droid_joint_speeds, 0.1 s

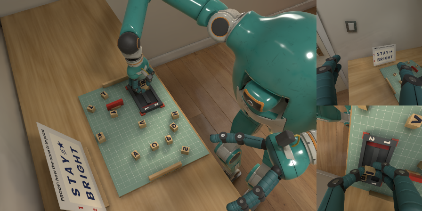R joints 50 105 -32 124 105 -85 39, 337 -380 78, -16 0 -99, 99 1 -16, 18, tips 0 -18 145, 12 16 145, -12 19 147. L joints 78 76 -14 130 -109 66 -50, 519 135 383, 77 -54 -34, -58 -82 0, 126, tips 0 75 145, 12 -74 147, -12 -74 147. Torso joints 419. Base. Camera 760 251 904, -38 -49 -78, -75 66 -5

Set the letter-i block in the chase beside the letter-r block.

[-0.18, 0.22, -0.09, 0.21, -0.01, 0.35, -0.01, 0.99, 0.000, -0.020, 0.000, 0.000, 0.014, -0.002, 0.000, 0.012, 0.001, 0.00, 0.01, 0.01, 0.01, 0.01, 0.00, 0.01, 0.00, 0.000, 0.000, 0.000, 0.000, 0.000, 0.000, 0.000, 0.000, 0.000, 0.000, 0.000, 0.000, 0.00]
